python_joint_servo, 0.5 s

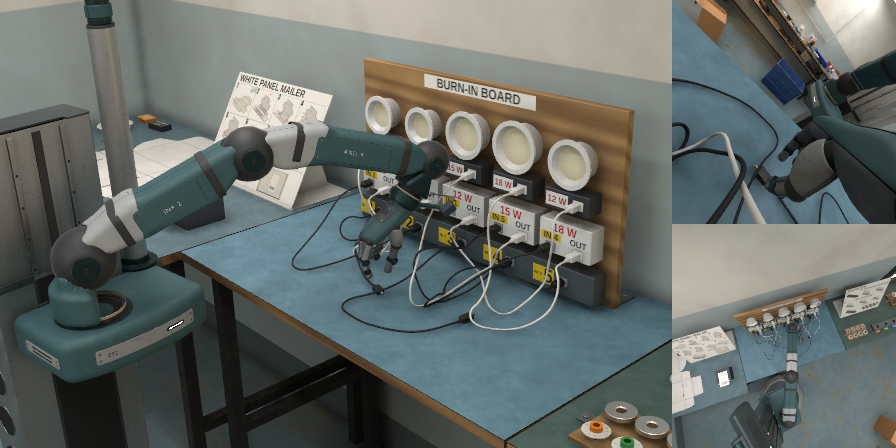R joints -62 58 48 111 167, 324 476 52, -13 4 -99, -31 -95 0, 15, tips 15 26 124, 15 68 125, 6 43 74. Torso joints 473. Base. Camera 1395 -706 802, -65 66 -38, 72 69 -5
arm.servo_j([-1.077, 1.014, 0.842, 1.945, 2.912])
arm.gripper.move(0.015)
arm.move_thumb(0.015, 0.026, 0.124)
arm.move_index(0.015, 0.068, 0.125)
arm.move_middle(0.006, 0.043, 0.074)
torso.move(0.473)
base.move(0.000, 0.000, 0.000)

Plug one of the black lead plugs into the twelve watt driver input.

arm.servo_j([-1.086, 1.051, 0.883, 1.867, 2.913])
arm.move_thumb(0.015, 0.026, 0.125)
arm.move_index(0.015, 0.068, 0.126)
